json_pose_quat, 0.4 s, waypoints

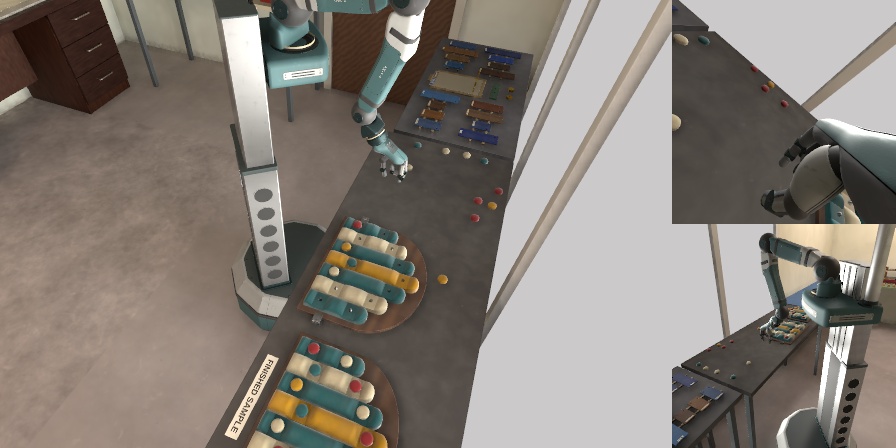R 306 -250 88, -1 0 -100, 67 -74 -1, 22, tips 15 21 124, 15 73 125, 7 44 74. Base. Camera -189 -1177 997, 21 64 -74, 96 -29 2
{"arm": {"position": [0.306, -0.250, 0.088], "rotation": [0.002, -0.933, -0.361, 0.003], "gripper": 0.022, "thumb": [0.015, 0.021, 0.124], "index": [0.015, 0.073, 0.125], "middle": [0.007, 0.044, 0.074]}, "base": [0.000, 0.000, 0.000]}

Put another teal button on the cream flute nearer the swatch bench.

{"arm": {"position": [0.415, -0.139, 0.086], "rotation": [0.003, -0.837, -0.548, -0.001], "index": [0.015, 0.072, 0.125], "middle": [0.006, 0.043, 0.074]}}
